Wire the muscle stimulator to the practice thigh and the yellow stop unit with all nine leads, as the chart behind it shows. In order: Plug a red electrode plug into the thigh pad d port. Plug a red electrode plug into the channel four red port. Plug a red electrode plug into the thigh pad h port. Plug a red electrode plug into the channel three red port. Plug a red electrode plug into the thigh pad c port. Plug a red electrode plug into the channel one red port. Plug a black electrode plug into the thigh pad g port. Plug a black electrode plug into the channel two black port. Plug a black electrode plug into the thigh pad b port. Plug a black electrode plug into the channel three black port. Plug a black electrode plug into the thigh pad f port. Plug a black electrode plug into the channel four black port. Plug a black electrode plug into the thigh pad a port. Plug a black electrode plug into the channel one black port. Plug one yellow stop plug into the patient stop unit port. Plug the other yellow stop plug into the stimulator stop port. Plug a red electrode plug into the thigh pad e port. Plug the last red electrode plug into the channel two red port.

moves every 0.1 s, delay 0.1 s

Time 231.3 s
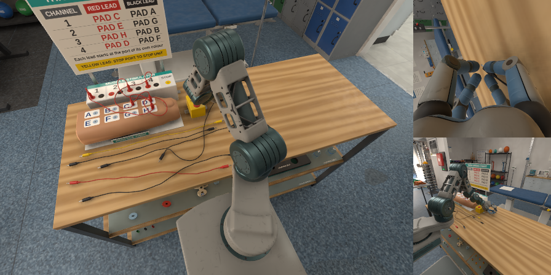C556 R518665435527560575419557484021t500480656i518500656m500519656r485500655e508566353 E482556

hold
hold
R500497500
R500481500501501502500
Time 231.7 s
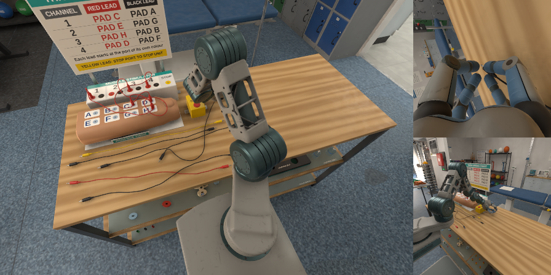C556 R519664435527560575419557483020t500480656i518500656m500519656r485500655e509565352 E482556

R500464500501503505500
R499451498501504507500
R497447497501505508500
R490449494502507511500e521481469
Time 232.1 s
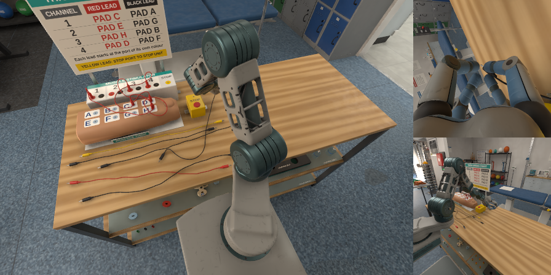C556 R518650435526561575415552487020t500480656i518500656m500519656r485500655e515557345 E482556

R484455491503509515500
R480464488503510516500
R477472487502510516500
R475478486502511516500t500501500
